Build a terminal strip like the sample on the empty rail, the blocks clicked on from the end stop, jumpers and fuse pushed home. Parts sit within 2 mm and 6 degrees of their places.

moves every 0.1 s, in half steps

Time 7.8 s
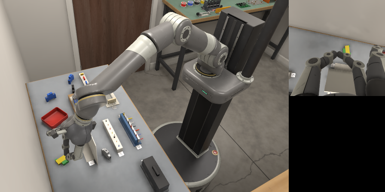C545 R448696367466592482441494580000t500489676i530610669m500509678r470613666e539603446

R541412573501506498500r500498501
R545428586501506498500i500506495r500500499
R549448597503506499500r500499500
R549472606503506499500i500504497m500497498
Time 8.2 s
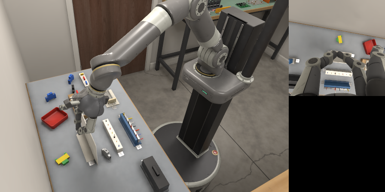C545 R458680385465592484445493583000t500489676i530612668m500509678r470611667e551584460

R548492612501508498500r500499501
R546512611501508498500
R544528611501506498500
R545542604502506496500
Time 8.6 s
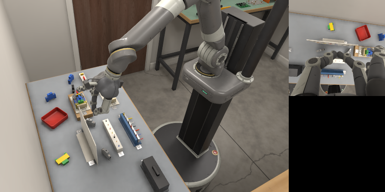C545 R468682410464592485449494586000t500489676i530616665m500509678r470610668e564573473

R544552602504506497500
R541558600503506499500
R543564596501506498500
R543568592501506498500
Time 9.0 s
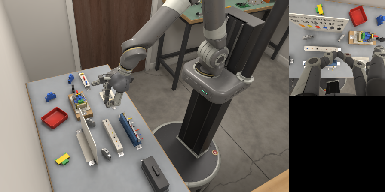C545 R478694432464592487453494588000t500489676i530616665m500509678r470610668e570569480

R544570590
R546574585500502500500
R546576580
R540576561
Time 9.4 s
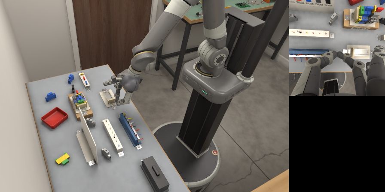C545 R488711451464592488455494589000t500489676i530616665m500509678r470610668e569569483

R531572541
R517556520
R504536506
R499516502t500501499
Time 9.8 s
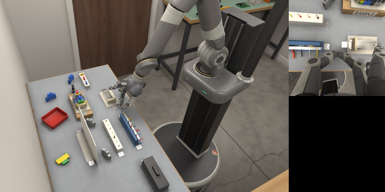C545 R492723456464592488454494589000t500489676i530616665m500509678r470610668e562572480

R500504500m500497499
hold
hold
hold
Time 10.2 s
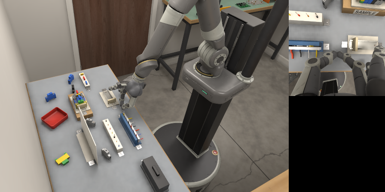C545 R492724456464592488455494589000t500489675i530616665m500509678r470610668e561572479

Rt500498500i500503498m500501500r500504497
Rt500491500i500505496m500509500r500510493
Rt500486500i500508493m500514500r500513490
Rr500510492
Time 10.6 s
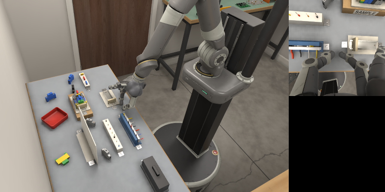C545 R492724456464592488455494589016t500480675i530621660m500519678r470621660e561572479

Rt500493500i500504496
Ri500504496
R500498500i500504496m500500501
R500494500m500499500
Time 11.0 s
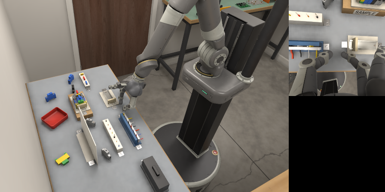C545 R492723456464592488455494589025t500475675i530621660m500523678r470624658e561572479

R500480500m500499500
R500468500500504500500t500495501m500504500
R500468500501516498500t500487500m500513500e531488496
R499474497502528496500t500482500m500519500e532492478
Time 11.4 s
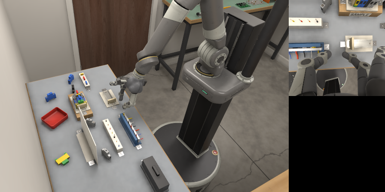C545 R492717456464593492462494592039t500468676i530621660m500530678r470624657e567570480

R497482496502542492500m500515500
R499486497500560487500
R499488497500572482500
R497490496498576479500m500501500
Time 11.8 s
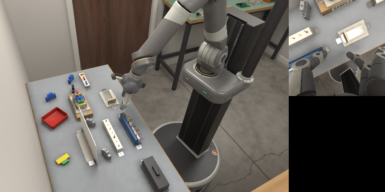C545 R493714456474596506508496600061t500457676i530621660m500541678r470624657e570570472

R496492498493580478500
R497494501489580478500
R499498502485580481500
R495502502483580485500
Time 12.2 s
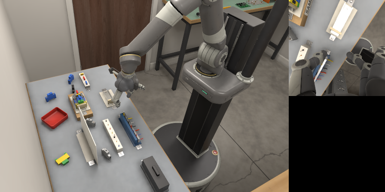C545 R493713456494600507565499576062t500457676i530621660m500541678r470624657e565574468

R492504503484572487500e471512503
R495506502488554492500
R496504500493534496500
hold
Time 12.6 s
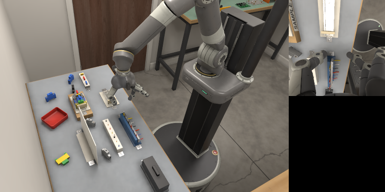C545 R491714456500600500588500547062t500457676i530621660m500541678r470624657e561576468

R500502500
hold
R502500501500500500500
hold
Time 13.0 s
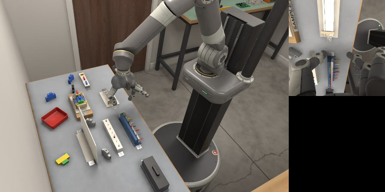C545 R491714456500600500588500547062t500457676i530621660m500541678r470624657e560576468

hold
R489492486502492501500t500505500i500503497m500495500
R475480469502482501500
R456464446503464504500t500505500m500495500
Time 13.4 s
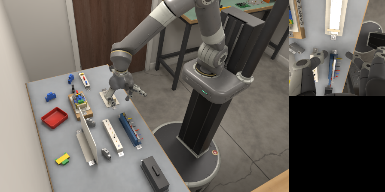C545 R488711451500600501583500556054t500460676i530620661m500538678r470624657e560576467

R442450430506446505500t500505500i500504496m500495500
R436440420507432508500t500507499i500503497m500488498r500498501
R435436417506424510500t500503500i500504496m500498500r500501499
R434434419506418510500t500508498i500503497m500488497r500498501
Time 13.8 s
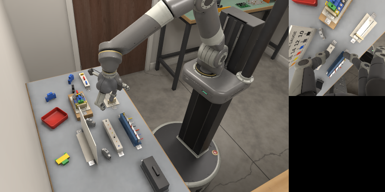C545 R473698434492600504542500591042t500465675i530619662m500530678r470624658e558578463

R433434420503416511500t500499501i500505496m500504501r500502499
R432440418500414513500t500498501m500504501
R431450415497414514500t500497501
R430470408495418513500i500504496e453530500
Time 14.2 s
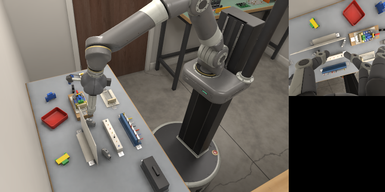C545 R458685415482598496477500597045t500465676i530622659m500533678r470625657e553582461

R431494403495422513500
R434528405494430512500i500503497
R443556410490442511500i500504496
R452580419491466509500
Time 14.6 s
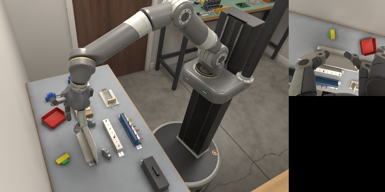C545 R444693394480597483434500575045t500465676i530622660m500533678r470625657e539595458

R459592427491488509500
R467600429
R471598438
R478580455
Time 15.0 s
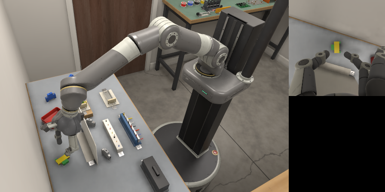C545 R437713380479596480432500573045t500465676i530622660m500533678r470625657e529613449

R488554471
R495526488
hold
hold
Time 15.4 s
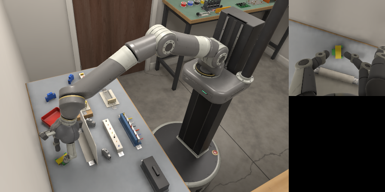C545 R435718377478595480432500574045t500465676i530622660m500533678r470625657e527620446

hold
R500526500
R501550498t500504500i500503497m500495500
R501552498t500507500m500493500
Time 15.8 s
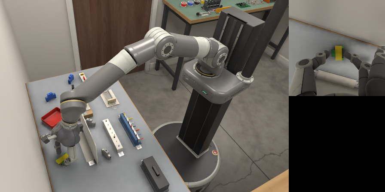C545 R436725377478595480432500574041t500466676i530621660m500531678r470625657e526622445

R502534501t500504499i500502498m500495499r500499501
R501516503499500502500t500503500i500504497m500497500r500499500
Rt500501500m500499500r500499500
Rt500503500i500503497m500495499r500499501
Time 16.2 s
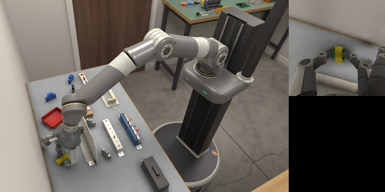C545 R436728377477595479432500574035t500469676i530624658m500528678r470623658e525624445

Rt500506499i500497503m500491498r500495504
R500502500t500507498i500493506m500490497r500492506
R501486503t500507498i500492506m500490497r500492506
R501462507i500492506r500492506
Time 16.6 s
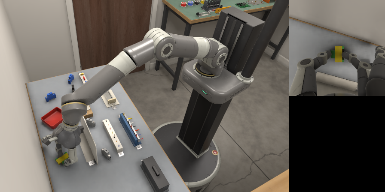C545 R436726377477595479432500574032t500471675i530616664m500526678r470616664e526623445

R496430529t500505499i500492506m500494498r500492505
R492410554t500503499i500492505m500496499r500492505
R489410578r500494504e508430558
R488420588t500504499m500494499
